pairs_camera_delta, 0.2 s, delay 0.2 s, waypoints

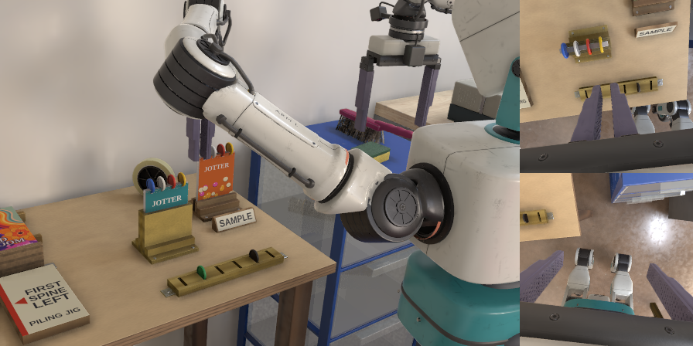R 257 -100 1211, -8 91 40, 92 -9 37, 128. L -113 -38 1160, -8 91 41, 81 -18 55, 14. Base. Camera 671, 8 -91 -40

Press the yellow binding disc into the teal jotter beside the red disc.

R: position x=+0 y=+0 z=+0 rotation rx=+0.1 ry=+0.0 rz=+0.0 | L: position x=+16 y=-4 z=-24 rotation rx=-0.3 ry=-0.3 rz=-0.4 grip=+47 | base forward=+0 left=+0 turn_left=+0.0
